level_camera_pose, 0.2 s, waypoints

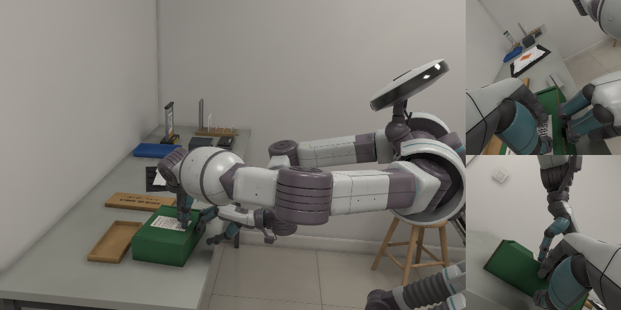R -65 713 1338, -68 72 15, -70 -70 16, 24, tips 21 35 153, 30 80 155, 6 80 154. L -133 671 1360, 0 100 0, 10 0 -100, 28, tips 20 -34 153, 29 -82 155, 6 -82 154. Base. Camera 764, 1 32 95, 100 -3 0
R484678585432572515430430516024t500500500i500500500m500500500 L467668590500600500510500400028t500500500i500500500m500500500 B500500500

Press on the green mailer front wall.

R483679585432572515430431516026i500499500m500504501 L467669590501600500509500400029t501501500
